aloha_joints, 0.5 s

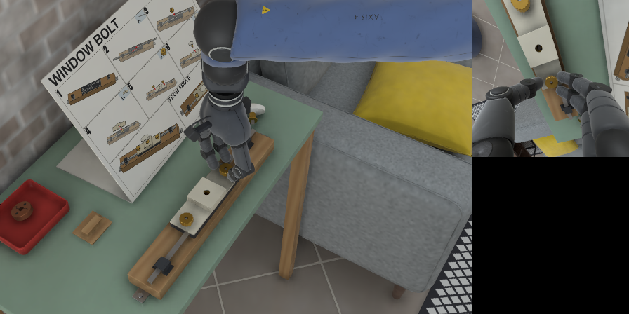R joints -24 112 14 90 -78 20 143, 626 -786 73, 1 0 -100, 73 -69 0, 24, tips 0 -25 176, 15 21 177, -15 22 178. Torso joints 450. Base. Camera 466 -67 992, 12 -62 -77, -98 -19 0
[-0.427, 1.958, 0.248, 1.563, -1.355, 0.348, 2.490, 0.16, 0.000, -0.025, 0.176, 0.015, 0.021, 0.177, -0.015, 0.022, 0.178, 0.450, 0.000, 0.000, 0.000]

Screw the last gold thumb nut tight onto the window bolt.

[-0.385, 2.027, 0.127, 1.575, -1.265, 0.414, 1.525, 0.18, 0.000, -0.026, 0.176, 0.015, 0.024, 0.177, -0.015, 0.024, 0.178, 0.450, 0.000, 0.000, 0.000]
